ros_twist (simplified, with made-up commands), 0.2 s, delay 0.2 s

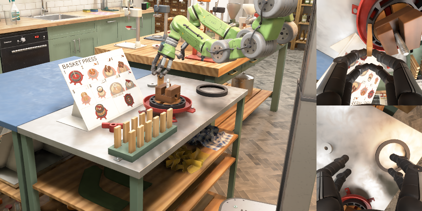R 479 -342 193, 5 -18 -98, -98 -21 -1, 89, tips 19 -52 147, 18 53 147, -18 53 147, -18 -52 147. L 580 -18 170, 31 32 -89, -71 71 0, 6, tips 18 11 146, 18 -11 147, -18 -5 145, -18 5 145. Base. Camera 87 1549 630, 28 -89 -36, -95 -30 2

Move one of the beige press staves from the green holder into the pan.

right_twist: {linear: {x: 0.000, y: 0.000, z: 0.000}, angular: {x: 0.00, y: 0.00, z: 0.00}}
right_gripper: {position: 0.089}
right_thumb: {thumb_x: 0.000, thumb_y: 0.000, thumb_z: 0.000}
right_index: {index_x: 0.000, index_y: 0.000, index_z: 0.000}
right_middle: {middle_x: 0.000, middle_y: 0.000, middle_z: 0.000}
right_ring: {ring_x: 0.000, ring_y: 0.000, ring_z: 0.000}
left_twist: {linear: {x: 0.000, y: 0.003, z: -0.055}, angular: {x: 0.00, y: 0.00, z: 0.00}}
left_gripper: {position: 0.000}
left_thumb: {thumb_x: 0.000, thumb_y: 0.000, thumb_z: 0.000}
left_index: {index_x: 0.000, index_y: 0.000, index_z: 0.000}
left_middle: {middle_x: 0.000, middle_y: 0.000, middle_z: 0.000}
left_ring: {ring_x: 0.000, ring_y: 0.000, ring_z: 0.000}
cmd_vel: {linear: {x: 0.000, y: 0.000}, angular: {z: 0.00}}
